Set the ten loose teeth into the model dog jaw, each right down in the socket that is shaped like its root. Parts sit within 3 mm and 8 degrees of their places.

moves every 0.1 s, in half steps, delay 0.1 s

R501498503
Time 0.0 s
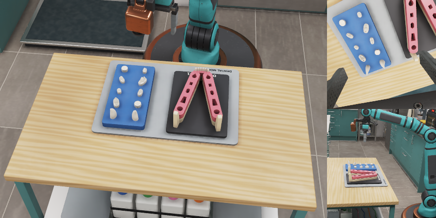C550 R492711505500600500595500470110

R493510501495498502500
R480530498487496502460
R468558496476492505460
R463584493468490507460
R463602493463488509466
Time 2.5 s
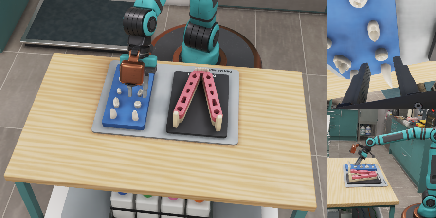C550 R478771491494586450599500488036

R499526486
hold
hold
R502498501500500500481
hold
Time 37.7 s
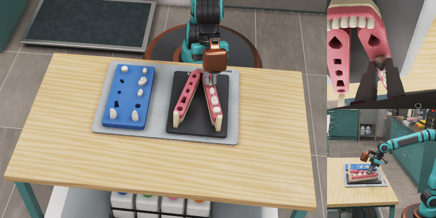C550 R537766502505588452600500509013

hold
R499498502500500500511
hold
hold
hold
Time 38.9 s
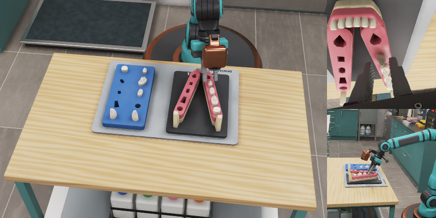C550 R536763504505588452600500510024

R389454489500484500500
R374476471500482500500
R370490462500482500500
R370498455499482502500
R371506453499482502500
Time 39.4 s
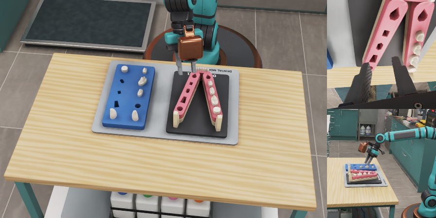C550 R515754502510588453598499520032

R372514449499482502500
R374518446497482501500
R377524445497482501500
R381530443499482502500
R400538446500484500500
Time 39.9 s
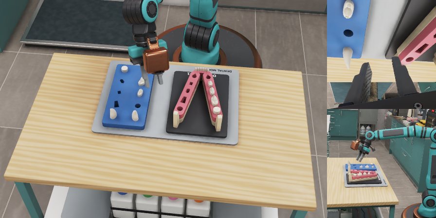C550 R489757491516587454594500533032

R423540450500488500500
R454528467
R479514484499496502500
hold
hold
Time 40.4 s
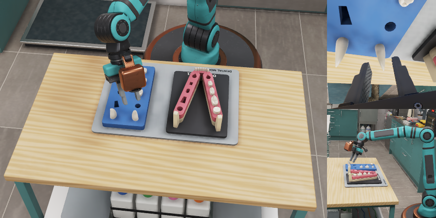C550 R474764482520587456591499541032

hold
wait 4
R504498500
hold
hold
hold
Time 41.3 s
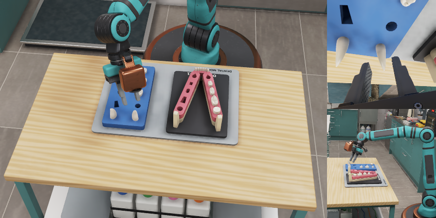C550 R474764481520587456591500541032

hold
R504514493
R507532483
R512550475
R513554473
R513546477
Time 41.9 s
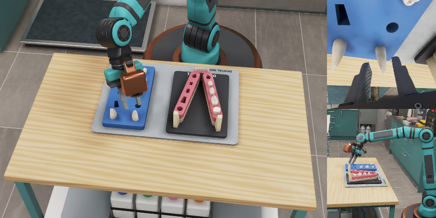C550 R475768479520587456591500541032

R512534484
R508520491
hold
hold
R501498503500502500481
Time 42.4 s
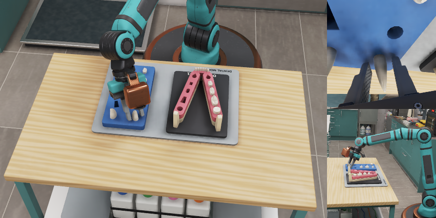C550 R477776476520587456591500541032

hold
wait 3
R502496501500500500495
hold
hold
R500468500
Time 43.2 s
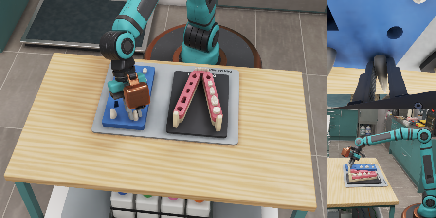C550 R477776476519588456592500540017

R505442503
R529424518500504500500
R557430537500508500500
R587442553500512500500
R605456563499516502500
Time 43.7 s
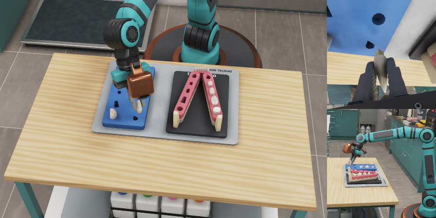C550 R482765479518588455593500538017

R613468568500516500500
R617474570500518500500
R617478570498518499500
R616482572498518499500
R616484572500516500500
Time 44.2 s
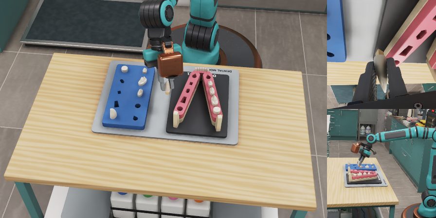C550 R504759492512587453597500526017

R616488572501516498500
R616494572501518498500
R614500571501518498500
R600510563500516500500
R582518550500512500500
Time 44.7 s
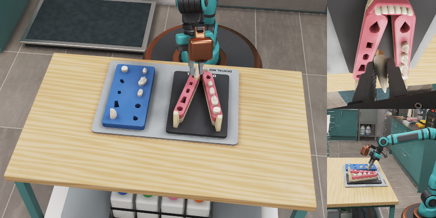C550 R528758506507587452599500514017

R550518533
hold
hold
R503498504
hold
hold
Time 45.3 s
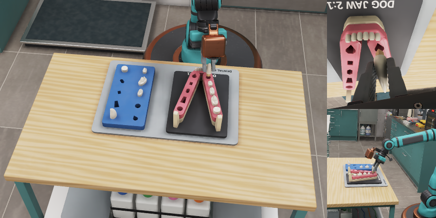C550 R536761511505588452600500510017

R502500501
R502504501497498501500
R502510501
R501512503
R499512502
R499512502
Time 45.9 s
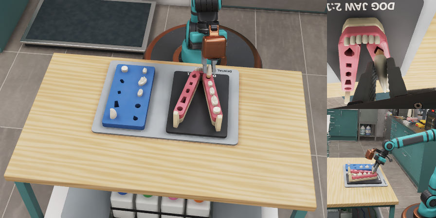C550 R536763512505587451599501511017

R500512500
R501514503
R501514503
R501514503
R501510503
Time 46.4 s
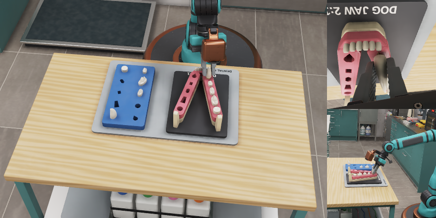C550 R536765511505587451599501511017

R501506503
hold
hold
R502498501500500500511
hold
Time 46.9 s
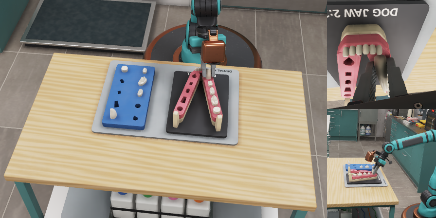C550 R536767511505587451599501511018

hold
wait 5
R498496503
hold
hold
R499498502
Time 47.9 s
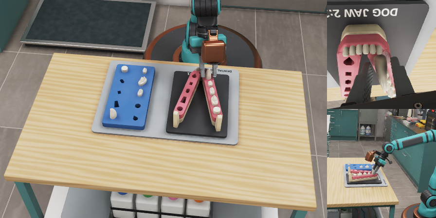C550 R536767512505587451599501511028

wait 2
R499482511
R497464521
R487438539
R472424553500502500500
R445424561500506500500
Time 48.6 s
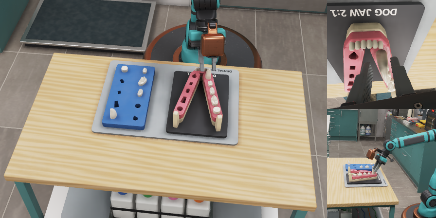C550 R535761515505587451599501511028

R418432564500508500508
R395454561500510500500
R382474555500512500500
R372494548502512501500
R370508540502514501500
